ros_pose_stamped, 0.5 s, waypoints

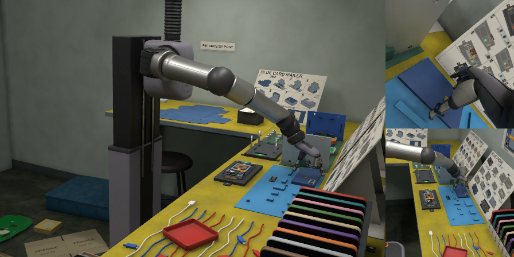R 609 -5 30, 0 1 -100, 100 1 0, 59, tips 12 -10 103, 13 88 104, 5 36 63, -9 34 56. Base. Camera 831 -1435 515, -42 88 -24, 90 44 4
pose: {position: {x: 0.6091, y: -0.0047, z: 0.0305}, orientation: {x: -0.704, y: -0.710, z: -0.001, w: 0.004}}
gripper: {position: 0.0593}
thumb: {thumb_x: 0.0125, thumb_y: -0.0099, thumb_z: 0.1034}
index: {index_x: 0.0129, index_y: 0.0876, index_z: 0.1044}
middle: {middle_x: 0.0052, middle_y: 0.0364, middle_z: 0.0627}
ring: {ring_x: -0.0088, ring_y: 0.0341, ring_z: 0.0557}
base: {forward: 0.0000, left: 0.0000, turn_left: 0.000}

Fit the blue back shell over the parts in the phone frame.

pose: {position: {x: 0.6075, y: -0.0053, z: 0.0140}, orientation: {x: -0.707, y: -0.707, z: 0.002, w: 0.001}}
gripper: {position: 0.0604}
thumb: {thumb_x: 0.0129, thumb_y: -0.0099, thumb_z: 0.1033}
index: {index_x: 0.0129, index_y: 0.0879, index_z: 0.1045}
middle: {middle_x: 0.0052, middle_y: 0.0364, middle_z: 0.0628}
ring: {ring_x: -0.0088, ring_y: 0.0341, ring_z: 0.0553}
